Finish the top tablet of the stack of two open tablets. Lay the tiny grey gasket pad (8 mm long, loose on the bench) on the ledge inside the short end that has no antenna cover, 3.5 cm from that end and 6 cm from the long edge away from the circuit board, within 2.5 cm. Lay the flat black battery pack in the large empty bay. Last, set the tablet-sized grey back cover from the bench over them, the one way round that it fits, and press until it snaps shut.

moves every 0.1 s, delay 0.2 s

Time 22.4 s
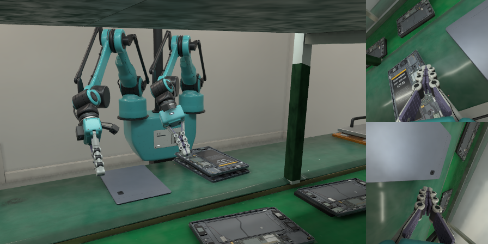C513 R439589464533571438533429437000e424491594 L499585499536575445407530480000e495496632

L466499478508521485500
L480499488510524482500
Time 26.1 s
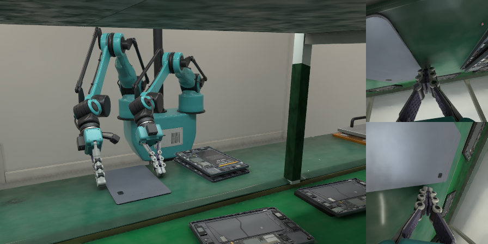C513 R439597465533571437533429438000e424495590 L481598487533571438588500547000e486516623

R504497503 L496498499
R504497503
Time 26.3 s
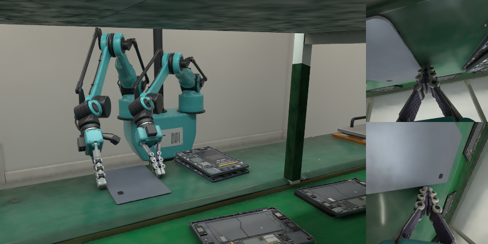C513 R440598465533571437533429437000e424496590 L481598487533571438588500547000e485517623

R504498503500500500500 L497498500500501501500
hold
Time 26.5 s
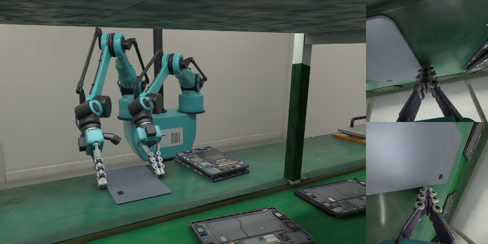C513 R440598465533571437533429438000e424495590 L481598486534571438588499547000e485517622

hold
hold
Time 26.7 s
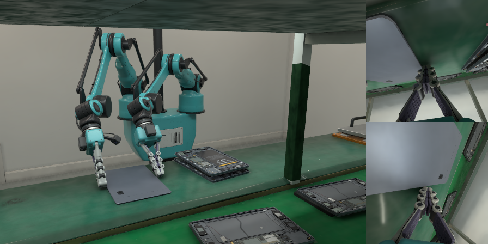C513 R440598465532571437533429438000e424495590 L481598486534571438588499547000e485517622

R504493502 L497493500
R504486502 L498487501
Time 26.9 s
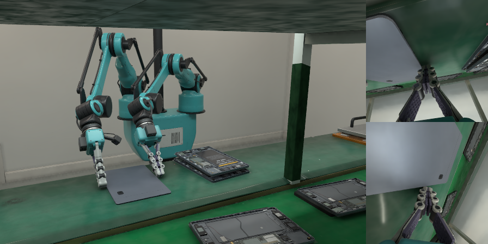C513 R440598465532571437533429438000e424495590 L481598486533571438588499547000e485517622

R505477503 L499477502
R508470505 L501470504
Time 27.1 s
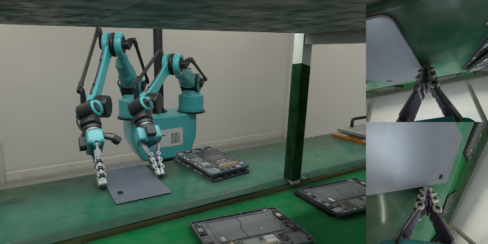C513 R440597465532571437533429438000e424495590 L481598486533571438588499547000e485517622

R516468510 L509468508
R526471516500499499500 L519471514499500501500
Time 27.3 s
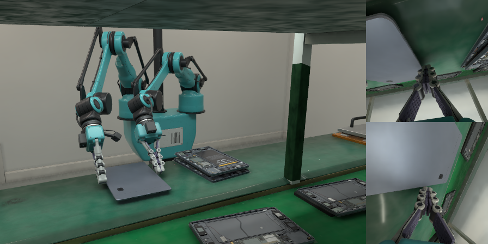C513 R440594465532571437533429438000e424494592 L481594486533571438588499547000e486516623

R540479524 L533479523499499501500
R551487530500498499500 L543486530
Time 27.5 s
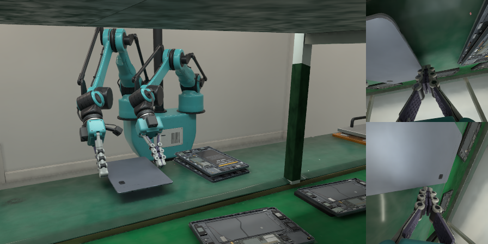C513 R442589466532571437533429437000e425491594 L483590488533571438588499547000e486512624

R559492535 L551492535
R562495537501497499500 L554495537500499500500
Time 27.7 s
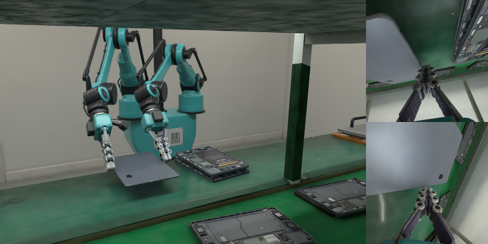C513 R447586470532571437533429438000e427487597 L488587491534571438588499547000e489506627

R564497539 L556496538500498500500
R564497539501497499500 L556496538
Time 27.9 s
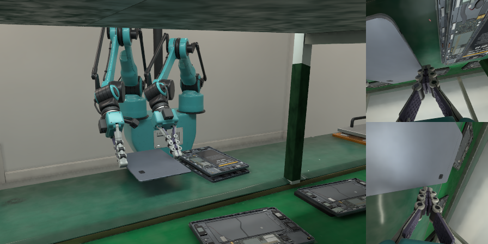C513 R456585475532571437534429438000e430484600 L497586497534571438588500548000e492499630

R564497539 L556497539500498501500
R564497539501497499500 L557497539
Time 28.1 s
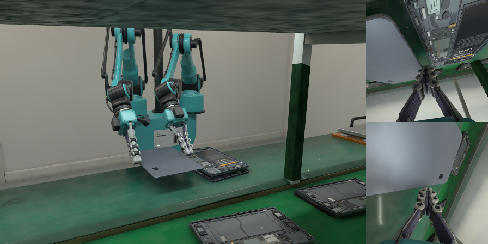C513 R466585481533571437535429438000e434482603 L506585503535571439587499549000e496494633

R564497539 L557497539500499501500
R563498539501497498500 L556497538500499501500
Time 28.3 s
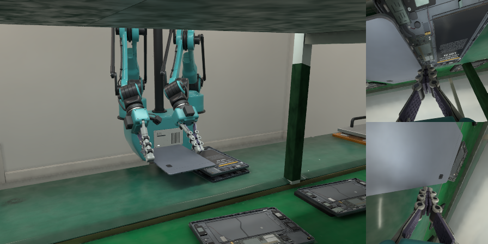C513 R478585488533571438536429439000e440479607 L518585511536571439587499550000e502487639

R560500537 L553499536500498501500
R555502534 L548501533
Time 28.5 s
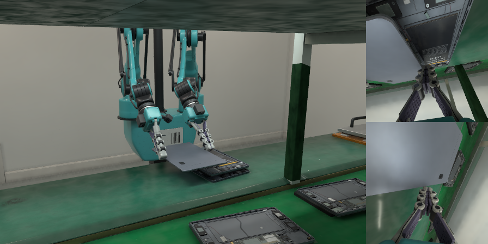C513 R485585493534571438536429439000e442478609 L525585516536571439587499550000e504485640

R544507527501498499500 L537506526
R532511520 L526510518
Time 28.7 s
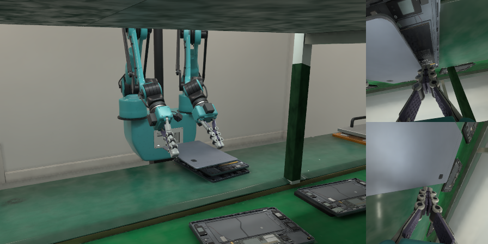C513 R494585498535571439536429439000e445477611 L534585522536571440586499551000e508482643

R519512512 L513512510
R511511507 L505511504
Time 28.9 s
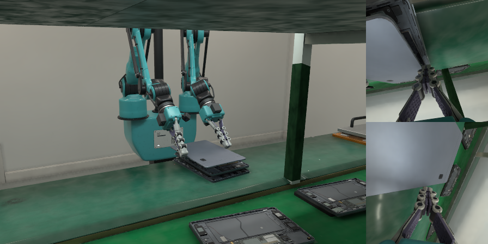C513 R501586502535571439537430439000e448477613 L540586526537571440586499551000e511481645

L500506502500500500500
hold
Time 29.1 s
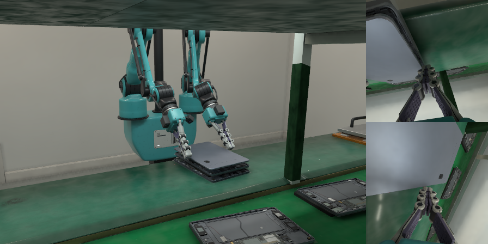C513 R504589504535571439537430439000e450478612 L543589528537571440586499552000e512481645

hold
R503499503
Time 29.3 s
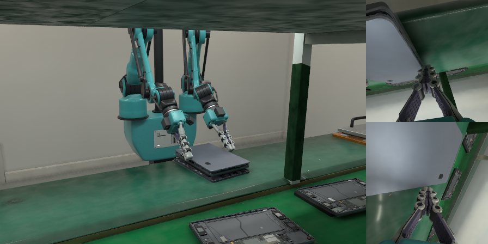C513 R504590504535571439537430439000e451479611 L543590528537571440586499552000e512482644

hold
hold
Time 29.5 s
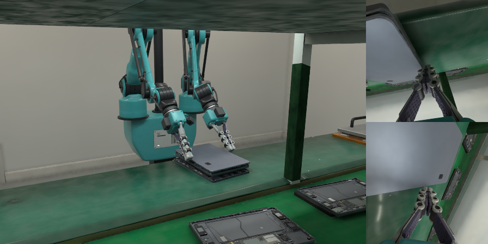C513 R504590504536571439537430439000e451479611 L543590528538571441585498552000e512482644

R503499502 L497500499
R503501502 L497501499
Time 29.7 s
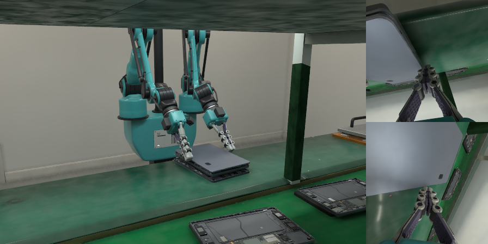C513 R504590504536571439537430439000e451479611 L543590528538571441585498552000e512482644

R503503502 L497503499
R503504502 L497504499
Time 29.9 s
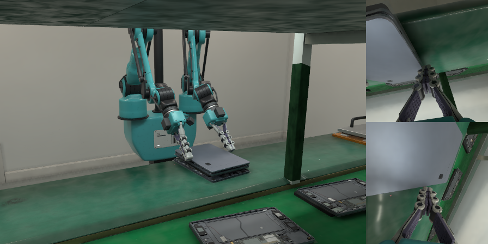C513 R504591504536571439537430439000e451479611 L543591528538571441585498552000e512482644

R503504502 L497504499
R503503503 L497503499
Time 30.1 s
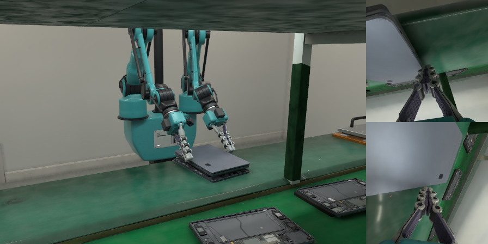C513 R504591504536571439537430439000e451479610 L543591528538571441585498552000e512482644

hold
hold
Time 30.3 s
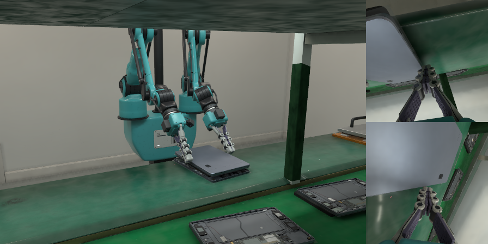C513 R504592504536571439537430439000e451480610 L543592528538571441585498552000e512483643

hold
R501500502 L499500500
R500499501 L500499501
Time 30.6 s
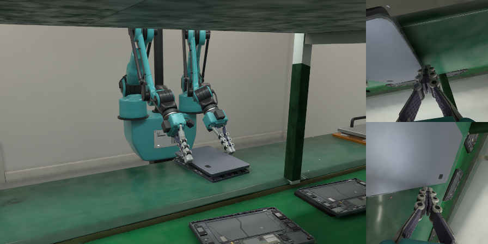C513 R504593504536571439537429439000e451480610 L543593528538571441585498552000e512483643

R496495499 L502498502
R492489496501500499540 L503495502
R483478494500500499540 L501489501
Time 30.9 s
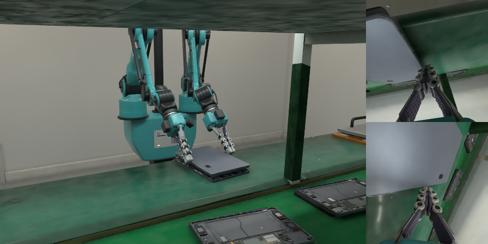C513 R504593504536571439537429439000e451480609 L543593528537571440585499552000e512483643

R473467494500500500540 L495484498
R461459493500500500540 L480484490
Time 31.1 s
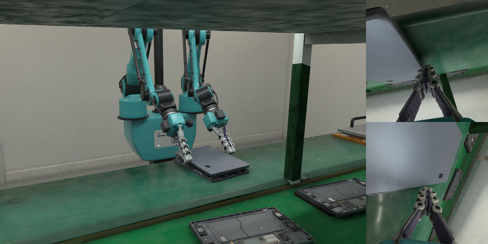C513 R503592503536571440537430439000e450480610 L544593528537571440586499552000e513483643

R452457494500500500540 L466487482
R453462494499500500540 L454492475
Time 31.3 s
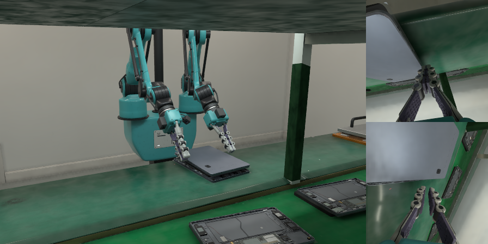C513 R499588502536571440536430439021e448477612 L543591528537571440586499552000e513482644

R461470496499500500540 L451497472
R476480498499500500539 L459503477
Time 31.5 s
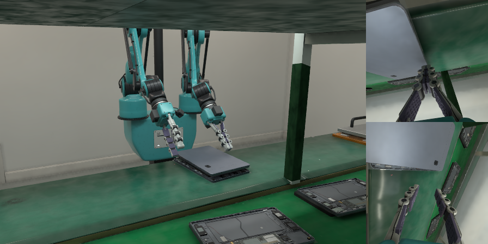C513 R492581501536571440537430439053e443474616 L539588525537571440586499552000e511482644

L472508484
L485511492
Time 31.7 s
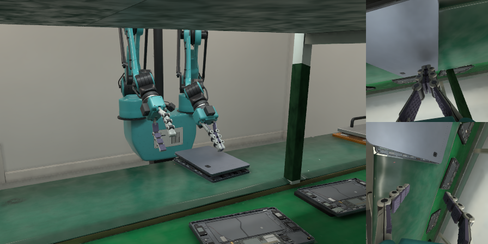C513 R484574500537571440537430439096e439471620 L529588519537571440586499552000e506485641

L494512497
L499511499
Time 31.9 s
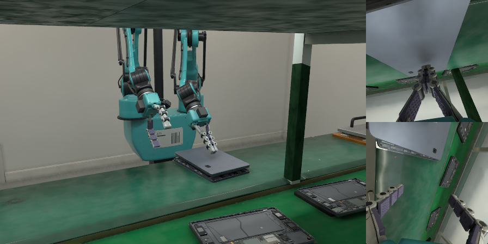C513 R482573500537571440537430439116e438470620 L525589517537571440586499552000e505486639

R500498501 L500509500
L501509500
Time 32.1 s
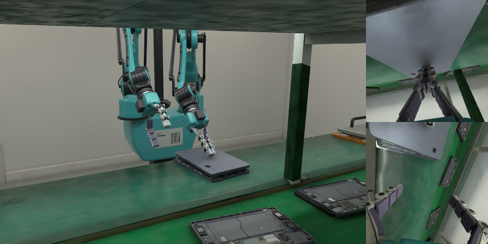C513 R482573499537571440537430439116e438470620 L524591516537571440586499552000e504488638

L501510499
hold
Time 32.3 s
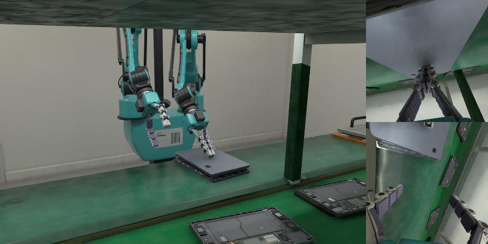C513 R482573500537571440536429439116e438470620 L524592516537571440586499552000e504488637

hold
hold
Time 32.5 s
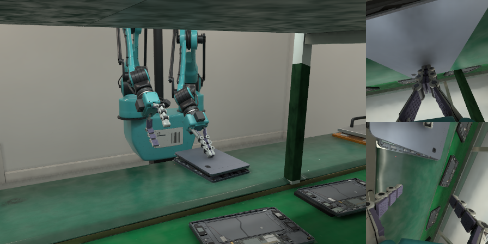C513 R482573500536571440536429439116e438470620 L524592516537570439586499552000e504489637

hold
hold
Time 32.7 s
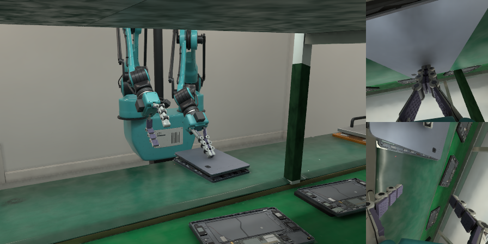C513 R482573500536571440536429439116e438471620 L524592516538570439586499552000e504489637

R501500499
R501500498
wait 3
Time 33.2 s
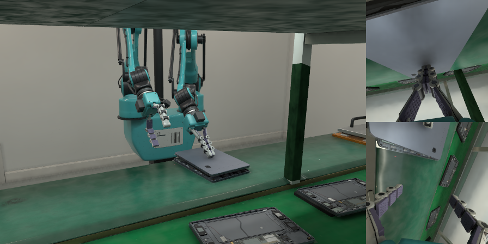C513 R482573500536571440536429439116e439471619 L524592516538570439586499552000e504489637

L501505500
L501501500
L501491503
